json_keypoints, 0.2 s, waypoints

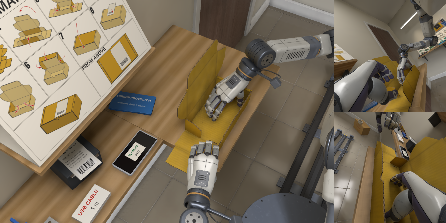R 408 -46 835, 2 3 -100, 44 90 3, 96, tips 15 -11 123, 21 103 125, 4 103 125, -13 104 121, -27 101 104. L 353 183 911, 25 -77 -59, -22 55 -81, 30, tips 15 -24 124, 21 -69 126, 4 -69 125, -12 -70 121, -27 -72 109. Base. Camera 176 699 1809, 32 -52 -79, -85 -53 0
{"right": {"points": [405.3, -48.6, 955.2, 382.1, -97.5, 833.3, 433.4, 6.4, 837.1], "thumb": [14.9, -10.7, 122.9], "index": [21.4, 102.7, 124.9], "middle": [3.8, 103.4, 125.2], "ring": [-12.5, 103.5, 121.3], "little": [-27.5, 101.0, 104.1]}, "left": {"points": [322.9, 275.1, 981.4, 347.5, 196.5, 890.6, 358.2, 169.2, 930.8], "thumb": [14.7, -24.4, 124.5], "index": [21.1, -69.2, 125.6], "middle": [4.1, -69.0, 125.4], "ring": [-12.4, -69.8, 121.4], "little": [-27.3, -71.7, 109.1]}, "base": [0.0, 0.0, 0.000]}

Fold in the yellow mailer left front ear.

{"right": {"points": [407.2, -48.6, 944.6, 384.7, -93.4, 824.0, 431.1, -1.0, 825.3], "thumb": [17.0, -4.5, 124.5], "middle": [3.0, 104.4, 126.8], "ring": [-12.6, 104.5, 121.3], "little": [-28.9, 103.1, 102.9]}, "left": {"points": [337.1, 213.4, 961.4, 362.4, 134.9, 870.8, 372.3, 107.7, 910.5], "thumb": [14.9, -24.1, 124.6], "index": [21.1, -68.8, 125.3], "middle": [4.1, -68.4, 125.2], "ring": [-12.4, -69.6, 121.4], "little": [-27.2, -71.5, 109.1]}, "base": [0.0, 0.4, 0.000]}
